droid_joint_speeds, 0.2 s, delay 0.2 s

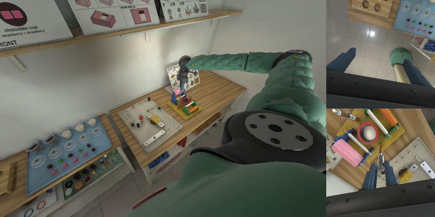R joints 75 84 -90 106 -96 76 -37, 627 -627 268, 0 0 -100, -86 51 0, 18. L joints -7 109 13 104 109 -89 18, 625 634 594, 0 0 -100, 0 -100 0, 110. Torso joints 851. Base. Head -38 47. Camera 123 -49 830, 54 -42 -73, -61 -79 0

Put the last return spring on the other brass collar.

[-0.08, -0.03, -0.03, -0.04, -0.04, -0.11, 0.00, 1.00, 0.00, 0.00, 0.00, 0.00, 0.00, 0.00, 0.00, 0.00, 0.000, 0.000, 0.000, 0.00, 0.00, 0.00]
